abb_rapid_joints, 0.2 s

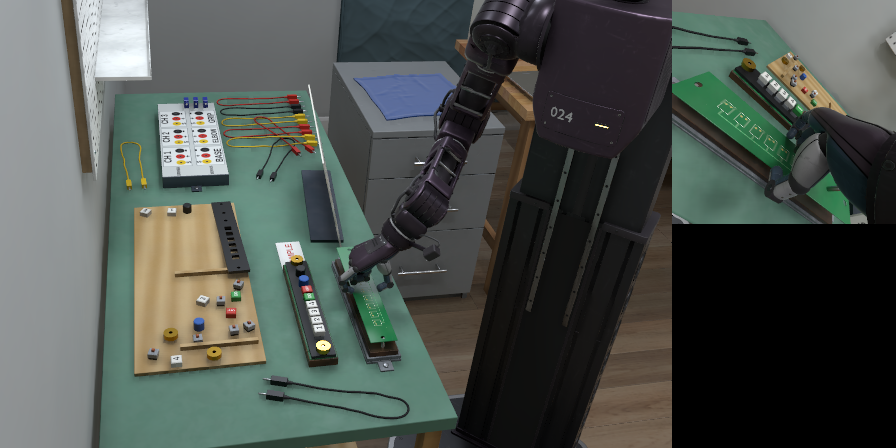R joints -37 19 -4 121 -21 -66 67, 238 -272 42, -3 -1 -100, 71 -71 -1, 27, tips 13 12 91, 14 67 91, 5 37 56, -8 34 50, -18 34 45. Torso joints 775. Base. Camera 1223 226 896, -73 -42 -54, -54 84 7
MoveAbsJ [-37.0,19.2,-4.0,121.3,-21.3,-66.4,67.2], vmax, fine, tool0;
g_MoveTo 26.8;
Set_thumb [13.2,12.4,91.0];
Set_index [13.6,66.9,91.3];
Set_middle [5.0,36.7,55.8];
Set_ring [-8.2,34.4,49.9];
Set_little [-18.1,33.9,45.4];
Set_torso [775.1];
Set_base [0.0,0.0,0.0];

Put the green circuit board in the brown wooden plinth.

MoveAbsJ [-36.8,19.0,-4.1,121.0,-21.4,-66.3,67.2], vmax, fine, tool0;
g_MoveTo 11.8;
Set_thumb [13.2,16.4,89.7];
Set_index [13.4,63.7,90.8];
Set_middle [5.0,36.7,56.2];
Set_ring [-8.3,34.1,50.4];
Set_little [-17.8,33.9,45.4];
Set_base [0.1,0.1,0.0];
